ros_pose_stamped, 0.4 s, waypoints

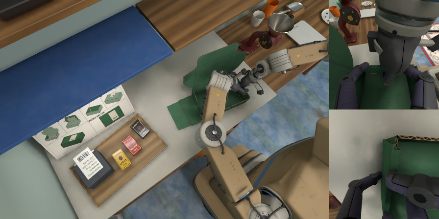R 460 -125 874, 16 11 -98, 16 98 14, 3, tips 0 -10 144, 0 9 144. L 462 -120 938, -12 -74 -67, -99 16 0, 71, tips 0 43 146, 0 -45 148. Base. Camera 249 485 1874, 31 -22 -93, -57 -82 0
right_pose: {position: {x: 0.4597, y: -0.1250, z: 0.8741}, orientation: {x: 0.087, y: 0.991, z: 0.062, w: 0.076}}
right_gripper: {position: 0.0029}
right_thumb: {thumb_x: 0.0000, thumb_y: -0.0104, thumb_z: 0.1438}
right_index: {index_x: 0.0000, index_y: 0.0091, index_z: 0.1443}
left_pose: {position: {x: 0.4622, y: -0.1200, z: 0.9383}, orientation: {x: 0.591, y: -0.695, z: 0.266, w: 0.311}}
left_gripper: {position: 0.0715}
left_thumb: {thumb_x: 0.0000, thumb_y: 0.0434, thumb_z: 0.1462}
left_index: {index_x: 0.0000, index_y: -0.0447, index_z: 0.1484}
base: {forward: 0.0000, left: 0.0000, turn_left: 0.000}

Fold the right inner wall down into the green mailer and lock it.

right_pose: {position: {x: 0.4596, y: -0.1249, z: 0.8781}, orientation: {x: 0.088, y: 0.991, z: 0.063, w: 0.077}}
right_gripper: {position: 0.0000}
right_thumb: {thumb_x: 0.0000, thumb_y: 0.0104, thumb_z: 0.1323}
right_index: {index_x: 0.0000, index_y: -0.0218, index_z: 0.1253}
left_pose: {position: {x: 0.4605, y: -0.1203, z: 0.9395}, orientation: {x: 0.591, y: -0.696, z: 0.264, w: 0.311}}
left_gripper: {position: 0.0266}
left_thumb: {thumb_x: 0.0000, thumb_y: 0.0225, thumb_z: 0.1426}
left_index: {index_x: 0.0000, index_y: -0.0142, index_z: 0.1412}
base: {forward: 0.0000, left: -0.0001, turn_left: 0.000}
